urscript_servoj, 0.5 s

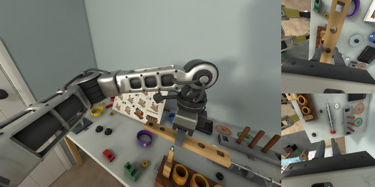R joints 141 60 -114 90 -66 111 -45, 399 -360 351, 0 -1 -100, 96 -27 0, 21. L joints 97 6 -80 94 -82 101 -17, 368 -46 215, 0 1 -100, 96 -28 0, 35. Torso joints 373. Base. Camera 129 24 477, 87 23 -44, 26 -97 0
servoj([2.4635, 1.0513, -1.9916, 1.5737, -1.1498, 1.9452, -0.7887]) # right
rq_move(205) # right
servoj([1.6998, 0.1060, -1.3913, 1.6406, -1.4260, 1.7617, -0.2924]) # left
rq_move(173) # left
set_torso([0.373])
set_base([0.000, 0.000, 0.0000])

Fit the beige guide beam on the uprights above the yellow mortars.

servoj([1.7257, -0.1491, -1.4024, 1.5019, -1.4257, 1.7294, -0.1671]) # left
rq_move(254) # left
set_base([0.000, 0.000, 0.0002])
